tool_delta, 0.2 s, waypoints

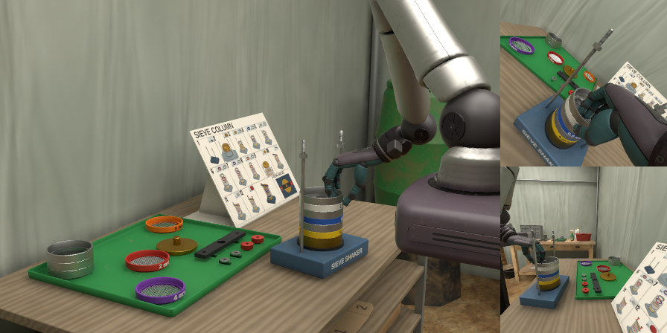R 204 386 1344, -25 96 9, -91 -27 33, 18, tips 15 30 124, 21 63 125, 4 62 125, -13 64 122, -28 65 109. Base. Camera 551, 0 23 97, 100 0 0

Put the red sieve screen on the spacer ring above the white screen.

R500501497500500500499t500501500i500500500m500500500r500500500l500501500 B500500500
